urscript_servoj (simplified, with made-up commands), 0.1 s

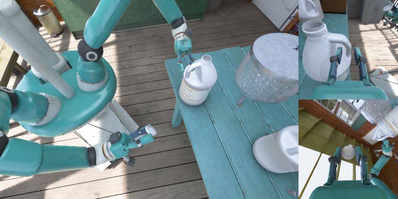R joints -15 61 111 128 85 140, 519 152 261, 38 87 31, -64 49 -59, 40. L joints 68 22 106 65 74 36, 396 487 225, 79 -50 -35, -53 -85 0, 35. Torso joints 534. Camera 640 82 741, -40 28 -87, 65 76 -5
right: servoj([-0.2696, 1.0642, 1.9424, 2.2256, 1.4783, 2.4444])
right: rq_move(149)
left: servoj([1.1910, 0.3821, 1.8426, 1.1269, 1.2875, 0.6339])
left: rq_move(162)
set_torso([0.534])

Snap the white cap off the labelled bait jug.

right: rq_move(174)
left: servoj([1.2638, 0.3639, 1.8049, 1.0782, 1.3662, 0.6573])
